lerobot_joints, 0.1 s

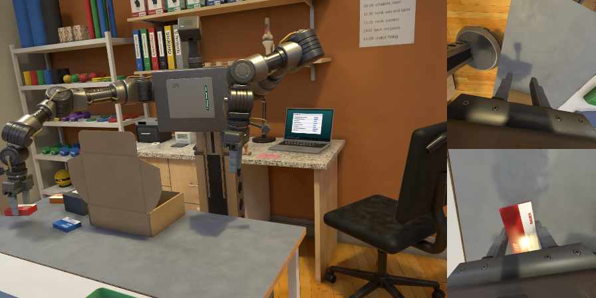R joints 93 35 -126 52 -63 16 7, 630 -493 62, 3 -10 -99, -97 -25 -1, 54. L joints 120 45 -124 109 -65 19 -118, 502 317 216, 0 -14 -99, 100 0 0, 36. Torso joints 745. Base. Camera 1526 699 546, -90 -36 -24, -36 93 -7
{"right_j1.pos": 92.6, "right_j2.pos": 35.0, "right_j3.pos": -125.8, "right_j4.pos": 51.5, "right_j5.pos": -63.4, "right_j6.pos": 16.5, "right_j7.pos": 6.7, "right_grip.pos": 49, "left_j1.pos": 120.0, "left_j2.pos": 45.5, "left_j3.pos": -124.2, "left_j4.pos": 109.1, "left_j5.pos": -64.5, "left_j6.pos": 19.5, "left_j7.pos": -117.8, "left_grip.pos": 33, "t1.pos": 744.7, "forward.pos": 0.0, "left.pos": 0.0, "turn_left.pos": 0.0}

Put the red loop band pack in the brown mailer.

{"right_j1.pos": 98.2, "right_j2.pos": 36.1, "right_j3.pos": -125.3, "right_j4.pos": 54.4, "right_j5.pos": -68.6, "right_j6.pos": 17.0, "right_j7.pos": 6.2, "right_grip.pos": 46, "left_j1.pos": 120.0, "left_j2.pos": 45.4, "left_j3.pos": -124.2, "left_j4.pos": 109.1, "left_j5.pos": -64.5, "left_j6.pos": 19.5, "left_j7.pos": -117.8, "left_grip.pos": 33, "t1.pos": 744.7, "forward.pos": 0.1, "left.pos": 0.0, "turn_left.pos": 0.0}
